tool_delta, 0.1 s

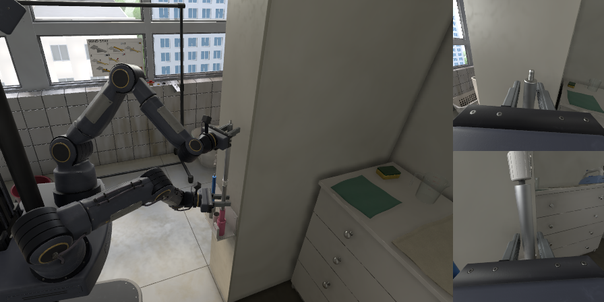R 71 906 984, 99 9 13, 13 0 -99, 32. L 65 548 997, 65 0 76, 76 0 -65, 32. Base. Camera 1715, 4 55 84, 100 -7 0

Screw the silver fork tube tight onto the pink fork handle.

R500503500483500501482 L498499499514500499480 B500500500
